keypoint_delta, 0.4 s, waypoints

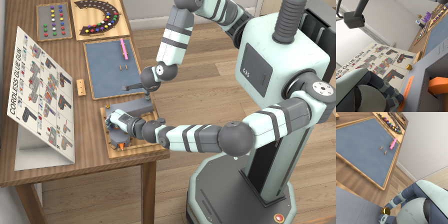R -29 1029 1039, -1 100 -1, 2 1 100, 3, tips 13 28 104, 13 50 105, 6 38 52, -8 36 47. L -137 1034 899, -42 86 30, 69 52 -51, 0, tips 11 -40 102, 18 -40 105, 3 -43 106, -11 -42 102. Base. Camera 1096, 3 73 68, 100 -4 0

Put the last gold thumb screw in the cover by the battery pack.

R499502498488499510512499491t502513495i502488496m500500500r500500500 L499511500508504497501500502t502499500i500504499m500504499r500500500 B500500500
